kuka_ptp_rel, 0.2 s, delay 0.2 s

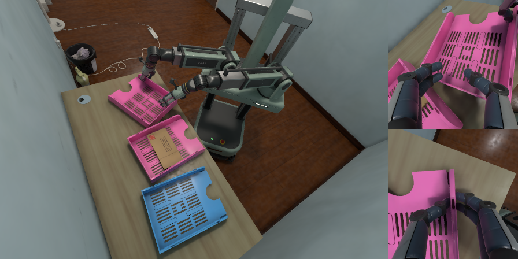R joints 62 97 22 -15 -84 139, 230 -634 43, -11 -32 -94, -93 36 -1, 3, tips 0 -10 145, 12 10 146, -12 10 146. L joints -55 97 126 18 -52 39, 412 -448 115, 20 -71 -67, -95 3 -32, 40, tips 0 29 145, 12 -28 146, -12 -28 146. Torso joints 457. Camera 1017 -233 894, -52 0 -85, -25 96 15

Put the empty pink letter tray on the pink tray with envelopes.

R: GRIP(0.0)
L: PTP_REL {A1 2.17, A2 -0.49, A3 36.9, A4 1.11, A5 -2.03, A6 -3.06}
L: GRIP(40.2)
